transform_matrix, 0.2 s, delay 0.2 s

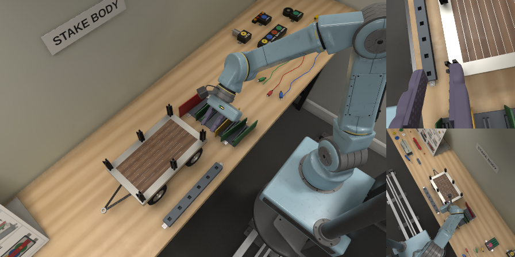R 426 250 1036, 2 76 -65, 100 -4 -2, 26. Base. Camera 146 596 1740, 36 -37 -86, -74 -67 -2
matrix: 0.038 0.999 0.015 0.426 0.653 -0.036 0.756 0.250 0.756 -0.019 -0.654 1.036; gripper: 0.026
base: 0.000 0.000 0.000

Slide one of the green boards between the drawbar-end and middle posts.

matrix: 0.069 0.996 0.053 0.381 0.702 -0.086 0.707 0.174 0.708 -0.012 -0.706 1.020; gripper: 0.012
